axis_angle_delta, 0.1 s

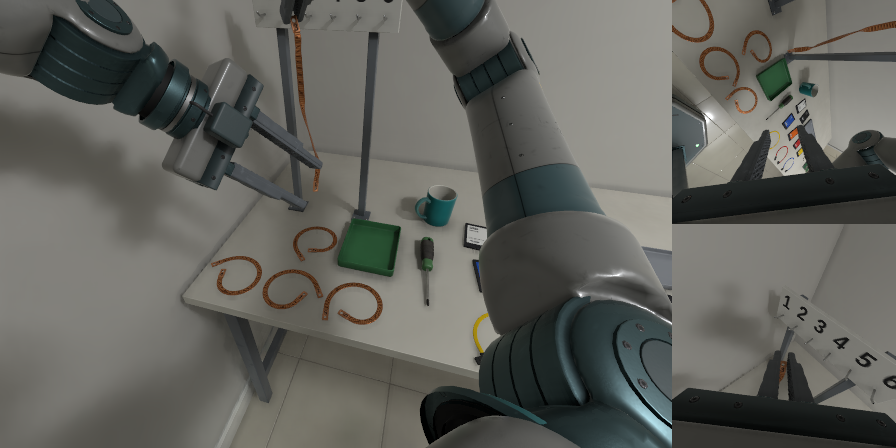R 649 -397 514, 76 -26 -60, -25 -96 10, 12. L 433 -255 338, -14 -69 -71, 28 -72 64, 50. Camera 120 -57 570, 59 -49 -65, -64 -77 0

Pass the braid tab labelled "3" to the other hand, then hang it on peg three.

right position: 0.7 -0.9 1.4; rotation: 0.12 0.12 -0.99 13.1; gripper: 0.0
left position: -0.7 0.6 -0.6; rotation: 0.34 -0.88 -0.33 3.0
